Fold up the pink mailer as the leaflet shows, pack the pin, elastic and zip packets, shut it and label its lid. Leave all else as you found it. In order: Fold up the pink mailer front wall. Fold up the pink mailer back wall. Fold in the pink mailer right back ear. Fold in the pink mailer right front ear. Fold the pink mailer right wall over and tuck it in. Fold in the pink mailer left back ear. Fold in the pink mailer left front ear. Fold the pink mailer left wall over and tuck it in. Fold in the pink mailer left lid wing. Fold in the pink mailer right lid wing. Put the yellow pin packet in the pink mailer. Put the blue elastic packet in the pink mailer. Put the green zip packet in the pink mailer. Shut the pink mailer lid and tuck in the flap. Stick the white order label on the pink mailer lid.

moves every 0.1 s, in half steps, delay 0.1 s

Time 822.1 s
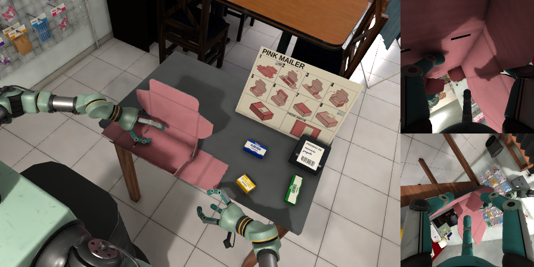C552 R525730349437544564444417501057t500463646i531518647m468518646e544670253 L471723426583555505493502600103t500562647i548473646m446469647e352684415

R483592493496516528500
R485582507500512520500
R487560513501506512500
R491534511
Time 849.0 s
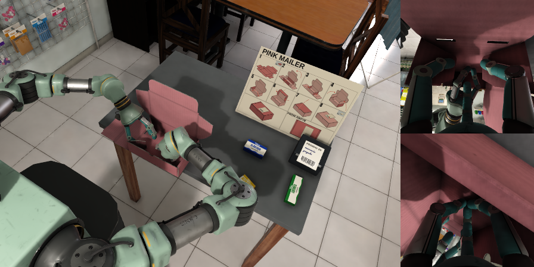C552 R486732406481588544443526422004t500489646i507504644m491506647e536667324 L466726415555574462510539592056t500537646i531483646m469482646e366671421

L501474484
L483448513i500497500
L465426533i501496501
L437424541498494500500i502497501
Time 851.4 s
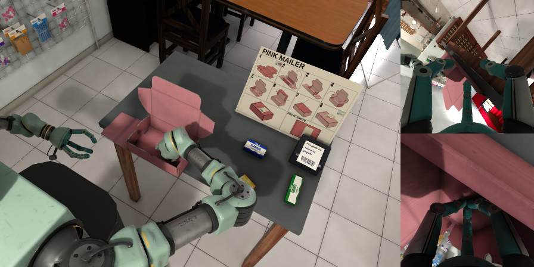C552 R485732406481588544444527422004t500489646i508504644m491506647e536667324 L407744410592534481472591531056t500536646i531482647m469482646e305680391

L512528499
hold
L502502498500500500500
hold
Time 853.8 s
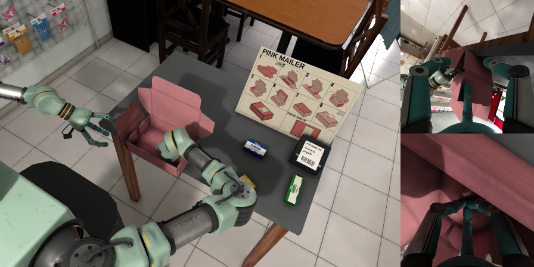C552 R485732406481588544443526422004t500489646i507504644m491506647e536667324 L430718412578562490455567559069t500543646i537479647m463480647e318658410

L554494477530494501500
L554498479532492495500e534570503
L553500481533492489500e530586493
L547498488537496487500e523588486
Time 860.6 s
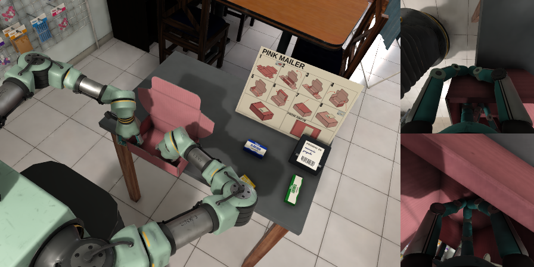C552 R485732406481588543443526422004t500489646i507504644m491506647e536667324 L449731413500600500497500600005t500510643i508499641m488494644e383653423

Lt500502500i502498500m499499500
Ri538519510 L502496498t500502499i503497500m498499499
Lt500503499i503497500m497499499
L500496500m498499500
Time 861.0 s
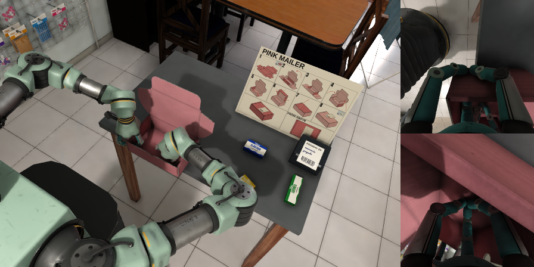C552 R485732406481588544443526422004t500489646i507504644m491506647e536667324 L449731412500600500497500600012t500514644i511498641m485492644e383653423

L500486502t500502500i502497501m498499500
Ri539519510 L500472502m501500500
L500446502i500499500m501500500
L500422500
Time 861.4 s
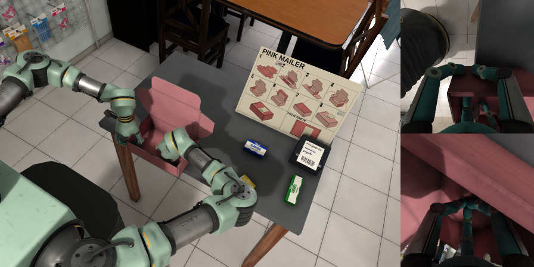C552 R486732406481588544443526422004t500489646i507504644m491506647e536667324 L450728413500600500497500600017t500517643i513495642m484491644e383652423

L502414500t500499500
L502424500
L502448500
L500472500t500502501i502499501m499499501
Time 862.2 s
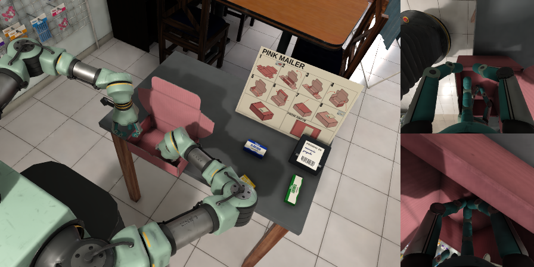C552 R486732406481588544443526422004t500489646i507504644m491506647e536667324 L450713413500600500497500600025t500521645i518491645m481490646e382642424

Lt500502501m498499501
hold
L500500502
hold
hold
Li500499500
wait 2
Ri540519510 L505494510493500491500t500494500i495503500m506503500
L512488519488500479500t500488500i490506500m511506500
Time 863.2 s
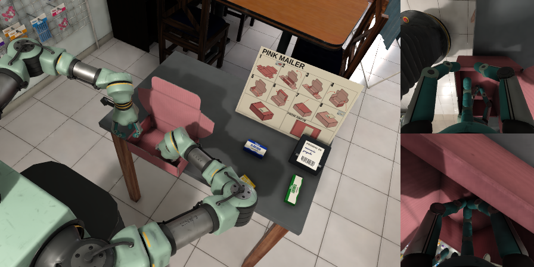C552 R486732406481588544443526422004t500489646i507504644m491506647e536667324 L450713413500600500497500600031t500523647i520488646m479489647e382642424

L517482531483500469500t500489500i490506500
L521480534481500463500t500496498i495503498m506503497
L524484542481500463500t500488494i485509491m516509490
L526492544483500465500t500497499i497502498m504502498
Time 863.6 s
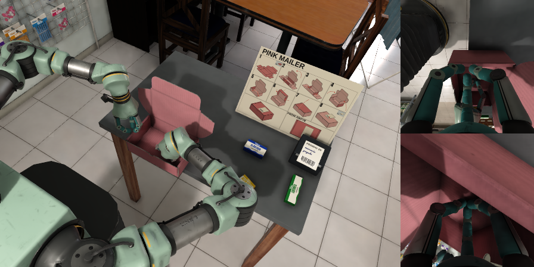C552 R485732406481588544443526422004t500489646i507504644m491506647e536667324 L453711416514599492498509600009t500512646i511493646m489494646e375645425

L524506546488500475500t500492498i491505496m509505496
L522520542t500499500i499500500m502501500
Ri540520510 L515530529t500501501i500500501m500500501
L509532513t500502501i502498502m498499502
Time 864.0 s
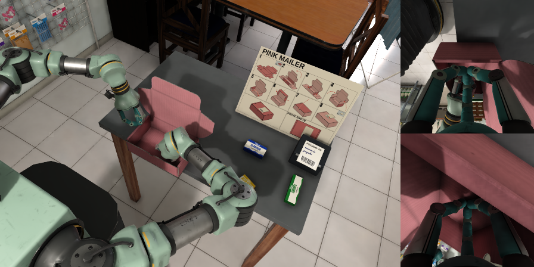C552 R485732406481588544443526422004t500489646i507504644m491506647e536667324 L457712424530594484500517599000t500508645i507496644m494496644e371652425

L504524504t500499500i499500500m501500500
Lt500501501i501499501m498499501
Li501500501m498499501
Lt500504502i502500502
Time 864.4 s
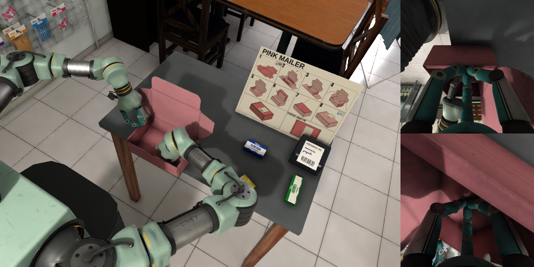C552 R485732406481588544443527422004t500489646i507504644m491506647e536667324 L458715426530594484500517599001t500508645i508495645m493495646e371654425

hold
Lt500505502i503499502
hold
L502498498t500505502
L502490498i504499502
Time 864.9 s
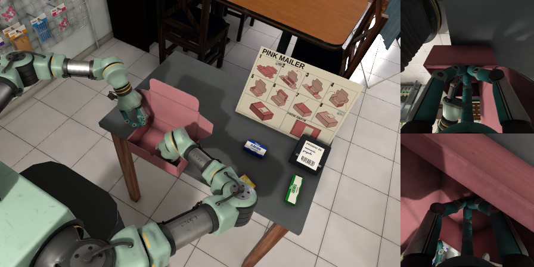C552 R485732406481588544443527422004t500489646i507504644m491506647e536667324 L458715426530594484500517599003t500509646i508495646m491495646e371654425

L506490497t500505502i504498502
L508494495t500503502
L508504495t500499500i499500500
Ri540520509 L504516498t500497499
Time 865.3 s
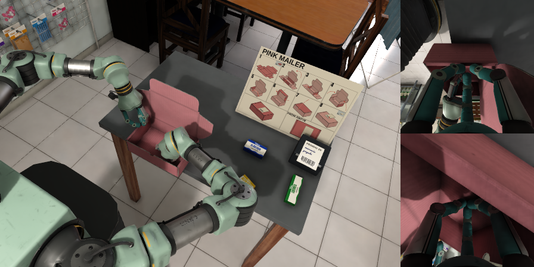C552 R486732406481588544443526422004t500489646i507504644m491506647e536667324 L459714425530594484500517599009t500514648i511494648m491495646e372653425

L502528498t500497499i498501499
L500538498
L500546496t500499500
L499552492e508520497
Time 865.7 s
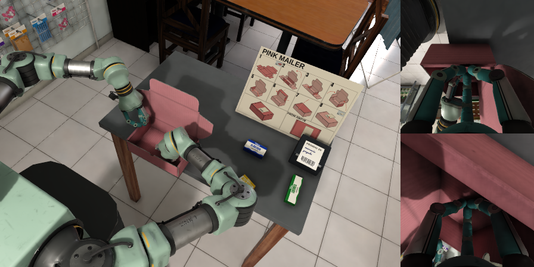C552 R485732406481588544444527422004t500489646i508504645m491506647e536667324 L459715426531594485500516599003t500509645i507493646m491495646e372654425

Ri539521509 L497550490i503502501e508520497
L497544488t500506504i505502502
L497534488t500508505i506502502
Ri538521509 L497524486t500509506i507503503
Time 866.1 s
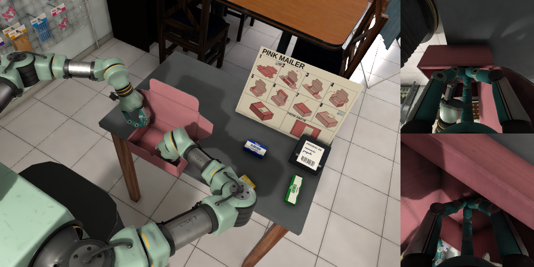C552 R485732406481588544444527422004t500489646i508504645m491506647e536667325 L460716427532594486500515599001t500505643i505492645m490494647e372654425

L497514488t500510507i508503503
L497506488t500506504i503504501m504502498
L497506490t500500501i497505498m508504496
Li497503498m505503497
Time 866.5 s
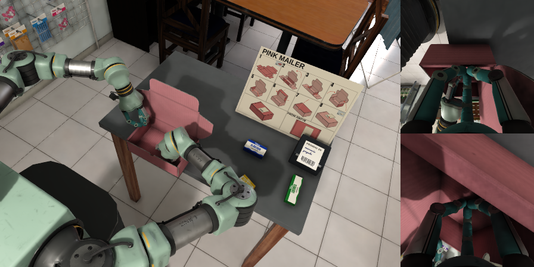C552 R486732406481588544443527422004t500489646i507504644m491506647e536667324 L460715426531594485500516599001t500508645i507495646m492495646e373653425

Lt500501500i499502499m502501499
Lt500504502i503499501m498499501
Lt500504502
Lt500505503
L498498496t500515503i511495501m491495501
Ri538520510 L496478498498500500500t500525502i521489500m484491500
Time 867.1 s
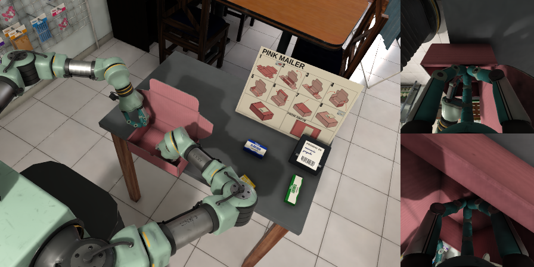C552 R486732406481588544443527422004t500489646i507504644m491506647e536667324 L460715425531594484500516599002t500509645i508495646m491495646e372653425

L489458507497496492500t500533501i530484499m479488500
L474442520494490480500t500532499i520489500
L460442527489484469500t500509499i507495500
Ri539519510 L451448532487482461500t500498500i499500501
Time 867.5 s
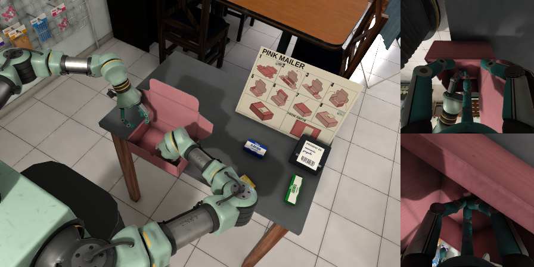C552 R486732406481588544443526422004t500489646i507505644m491506647e536667324 L458710426534592484499518598058t500541647i533482646m472484647e368651425

L449456534484480459500t500492501
L451458534484482459500t500494500
L455462532484482459500i499501500
L456464530482482459500
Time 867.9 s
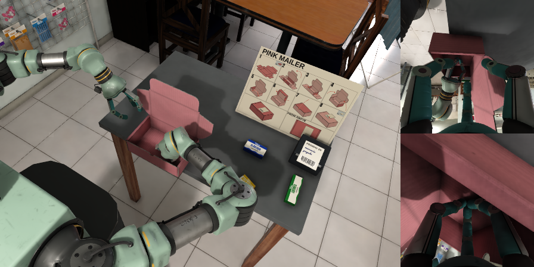C552 R485732406481588544443527422004t500489646i507504644m491506647e536667324 L450701432556581481493527596058t500538647i532481647m469482647e350656423

L458468528482484457500
Ri538519510 L460468527480484458500
L468470529480486458500
L480468530478488460500
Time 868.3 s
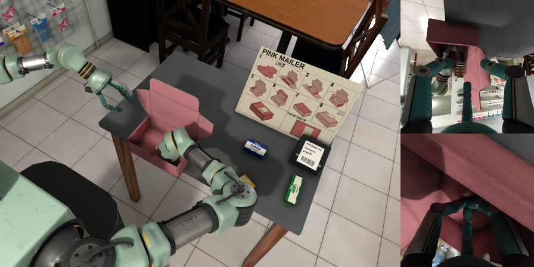C552 R485732406481588544443526422004t500489646i507504644m491506647e536667324 L444695436575563480492539592057t500537646i532482647m469482647e336662418

L505464532478492460500
L533458537478496458500
L564452541478500458500
Ri537520510 L588448543480502460500
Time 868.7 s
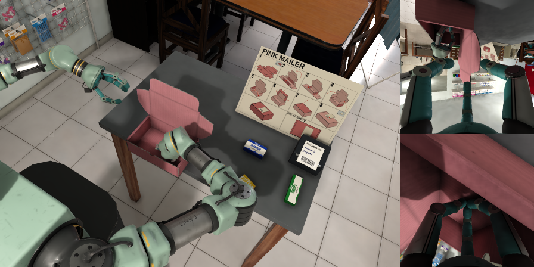C552 R485732406481588544443527422004t500489646i507504644m491506647e536667324 L443688442589540478498551586057t500537646i532482647m469482647e333669415

L599454528485504467500
L598468502490502479500
L592482478
L587492462498500496500
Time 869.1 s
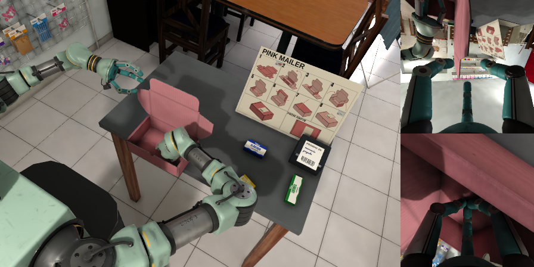C552 R486732406481588543443526422004t500489646i507504644m491506647e536667324 L458681447594520473511559580057t500537646i532482647m469482647e349675418

L571498464508502495500
Ri537519510 L550500474519504488500
L527502488531506481500
L512502495536506477500
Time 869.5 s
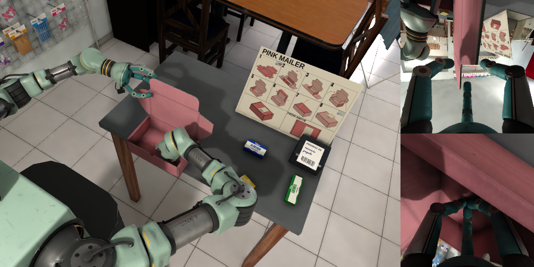C552 R486732406481588544443527422004t500489646i507504644m491506647e536667324 L471679441595517473514556582057t500537646i532482647m469482647e357678419

L504500500538506475500
L502500500540506475500
Ri537518510 L502498498540508475500
L499498494540510475500
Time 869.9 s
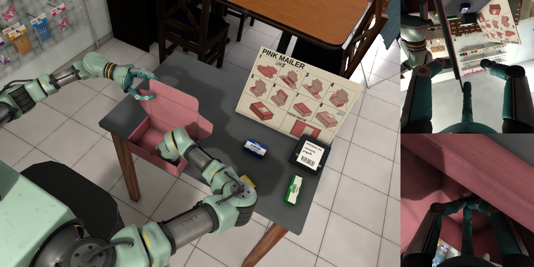C552 R486732406481588544443527422004t500489646i507504644m491506647e536667324 L472680441596509472523534591057t500537646i532482647m469482647e359683417

L499498492540512475500m500499500
L499498490540512476500m501498500
L499498492540512476500i500503500
L497500490542512478500i500505500m503497500
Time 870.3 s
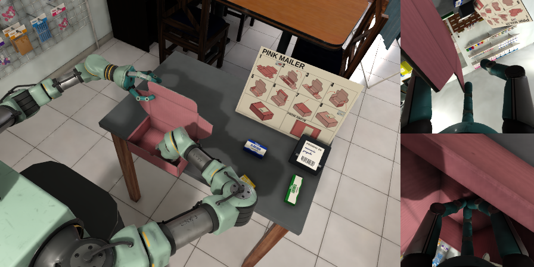C552 R485732406481588544443527422004t500489646i507504644m491506647e536667324 L472679439594502467533509594058t500537646i531478647m467484647e362686415

L497502490542512478500m503496500
L499504490542512478500
L499508490544514478500i500507500
L499512490544514480500i501508500m505495499
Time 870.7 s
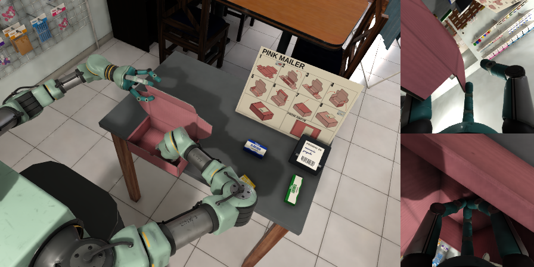C552 R485732406481588544443527422004t500489646i507504644m491506647e536667324 L471678437592499460539483591059t500537646i530476646m465485647e364687415

L497516490546514480500m506494499
L497522490545512482500i504507500m507494499
L497534492539510485500i506507501m508494499
L500550496529508489500i508507501m508494499
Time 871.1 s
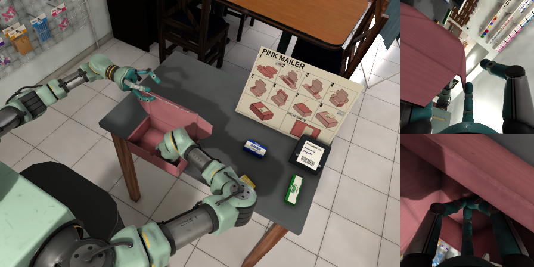C552 R485732406481588544444527422004t500489646i507504644m491506647e536667324 L470680435588500452542454578055t500537646i526481646m466483647e368686415

Ri536519510 L503556506510502497500i508506501m508494499
L508552517489496507500i508504500
L512542525473490512500i508503500
L512534527467490513500i508502500m507494499
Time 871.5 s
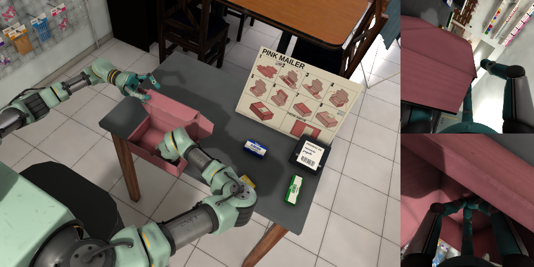C552 R485732406481588544444527422004t500489646i507504644m491506647e536667324 L471687435587500451542450575055t500537646i529485646m468482646e370688414

L502522524477492508500i508501500
L486508519494498503500i508500501m507496500
L461494517514502497500
L438482521527508492500m507498499
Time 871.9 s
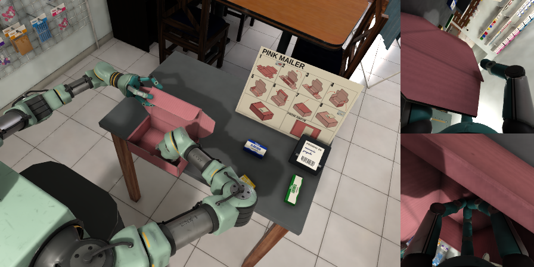C552 R486732406481588544443527422004t500489646i507504644m491506647e536667324 L472690439589498455541463583057t500537646i532484646m468479647e372689414

L418482531529508489500i504501500m507500499
L406492546521506492500i501501499m506501498
L410502550m499503499
L426508545i499501499m495504500
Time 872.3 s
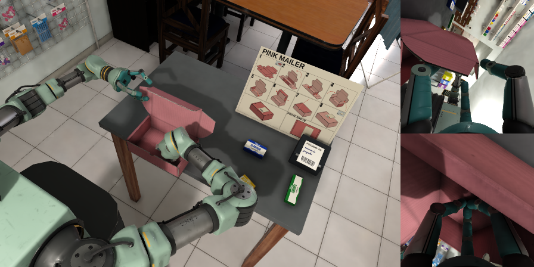C552 R486732406481588544443526422004t500489646i507504644m491506647e536667324 L458688444587500451542450575057t500537646i537483647m475478646e365684417

L449506532i498500500
L473504516i497500500m496502501
Li497499500
Li497499500
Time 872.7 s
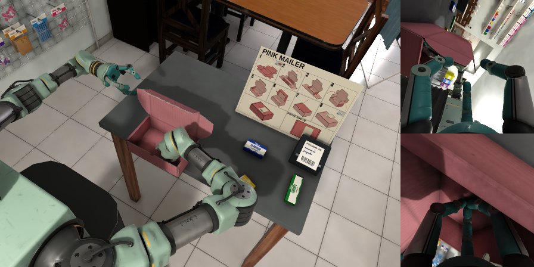C552 R486732406481588544443526422004t500489646i507504644m491506647e536667324 L449689450587500451542449575057t500537646i534483647m469482646e364681418

Li498499500
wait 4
L502498498
hold
hold
L502500498
hold
Ri537518510
L502498498498500502500
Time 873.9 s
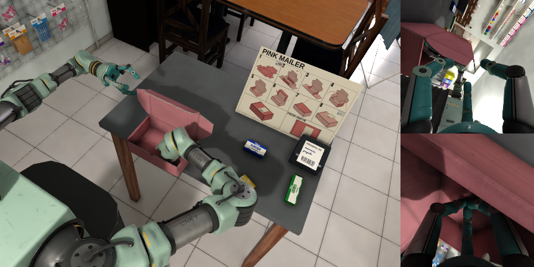C552 R486732406481588544443526422004t500489646i507504644m491506647e536667324 L449689450587500451542449575057t500537646i532482647m468482647e364681418

L500502496493498511500
L495504492486496521500
L493508489480494530500
L491510487477492534500
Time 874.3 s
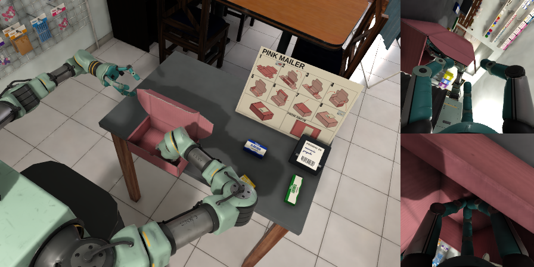C552 R486732406481588544443526422004t500489646i507504644m491506647e536667324 L449690449588504452545455578057t500537646i532482647m468482647e362681417

L493512487475490536500
L495512488475490536500
L495510488473488536500
L497510488473486536500
